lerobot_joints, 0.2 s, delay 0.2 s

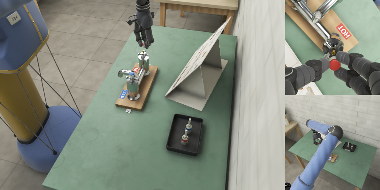R joints 120 17 -114 98 -70 25 40, 767 11 203, 2 1 -100, -64 77 0, 8, tips 0 -16 176, 15 15 178, -15 14 177. Torso joints 650. Base. Camera 977 -978 894, -16 68 -72, 98 20 -3
{"j1.pos": 119.7, "j2.pos": 16.6, "j3.pos": -114.2, "j4.pos": 98.4, "j5.pos": -70.3, "j6.pos": 24.8, "j7.pos": 40.4, "grip.pos": 5, "thumb_x.pos": 0.0, "thumb_y.pos": -15.8, "thumb_z.pos": 175.7, "index_x.pos": 15.2, "index_y.pos": 14.9, "index_z.pos": 177.8, "middle_x.pos": -15.2, "middle_y.pos": 13.8, "middle_z.pos": 177.5, "t1.pos": 649.6, "forward.pos": 0.0, "left.pos": 0.0, "turn_left.pos": 0.0}

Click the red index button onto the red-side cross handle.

{"j1.pos": 119.5, "j2.pos": 17.2, "j3.pos": -114.5, "j4.pos": 99.3, "j5.pos": -70.3, "j6.pos": 24.7, "j7.pos": 40.5, "grip.pos": 0, "thumb_x.pos": 0.0, "thumb_y.pos": -5.5, "thumb_z.pos": 171.0, "index_x.pos": 15.2, "index_y.pos": 5.9, "index_z.pos": 174.0, "middle_x.pos": -15.2, "middle_y.pos": 5.2, "middle_z.pos": 174.3, "t1.pos": 649.6, "forward.pos": 0.0, "left.pos": 0.0, "turn_left.pos": 0.0}
